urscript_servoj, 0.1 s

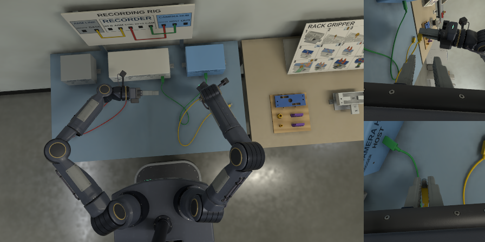R joints 12 38 12 89 139 -45 -106, 570 -267 97, 23 -4 -97, -77 -62 -16, 11. L joints 25 69 48 72 16 54 -27, 581 -24 162, -3 -97 -23, -24 -22 95, 29. Torso joints 496. Base. Camera 302 -122 1378, 11 -1 -99, -10 -100 0
servoj([0.2035, 0.6608, 0.2038, 1.5535, 2.4231, -0.7927, -1.8556]) # right
rq_move(230) # right
servoj([0.4363, 1.2117, 0.8344, 1.2522, 0.2724, 0.9375, -0.4641]) # left
rq_move(188) # left
set_torso([0.496])
set_base([0.000, 0.000, 0.0000])

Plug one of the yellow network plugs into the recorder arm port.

servoj([0.1489, 0.6562, 0.2563, 1.5685, 2.4167, -0.7656, -1.8150]) # right
rq_move(255) # right
servoj([0.4000, 1.2352, 0.8317, 1.2533, 0.2749, 0.8926, -0.4653]) # left
set_base([0.000, 0.000, -0.0003])
